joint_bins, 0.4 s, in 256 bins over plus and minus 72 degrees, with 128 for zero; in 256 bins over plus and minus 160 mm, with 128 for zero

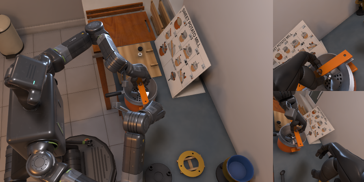R joints 89 40 -50 111 82 -88 24, 455 -102 262, 7 5 -100, 73 68 8, 41, tips 15 19 124, 24 75 125, 7 75 125, -10 40 66, -22 39 59. L joints 87 39 -68 121 56 -101 74, 465 127 159, 4 1 -100, -100 -5 -4, 25, tips 15 -26 124, 24 -66 125, 6 -66 125, -10 -42 56, -22 -42 51. Torso joints 276. Base. Camera 306 -509 1182, 11 50 -86, 98 -20 1

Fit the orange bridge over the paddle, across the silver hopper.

128 128 128 128 128 128 128 107 128 128 128 128 128 128 128 128 128 128 128 128 128 128 128 128 127 128 128 128 128 128 27 128 128 128 128 128 128 128 128 128 128 128 128 128 128 128 128 128 128 128
